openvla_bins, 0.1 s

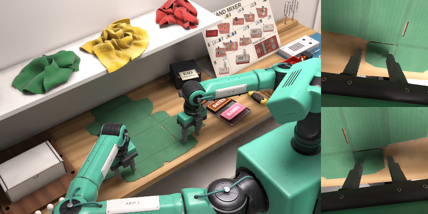R 121 111 1656, 0 78 62, 82 -35 44, 50. L -127 239 1539, 14 71 69, 81 -48 33, 50. Base. Camera 1211, -6 -75 -66

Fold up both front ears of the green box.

128 130 130 128 128 128 116 129 130 130 128 128 128 115 128 128 128
